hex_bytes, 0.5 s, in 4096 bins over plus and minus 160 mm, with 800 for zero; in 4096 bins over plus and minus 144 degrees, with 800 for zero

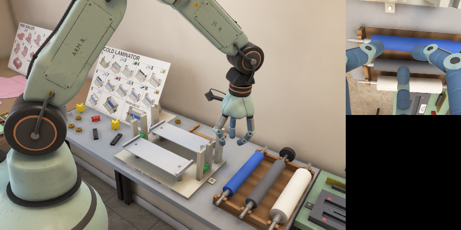R 177 477 701, -2 100 0, 90 1 43, 36, tips 0 -36 146, 18 11 146, -18 10 147. Base. Camera 644, 0 49 87, 100 0 0

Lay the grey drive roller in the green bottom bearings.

65DA268F57FF7FB558BF4800800800800800800800800800800800800
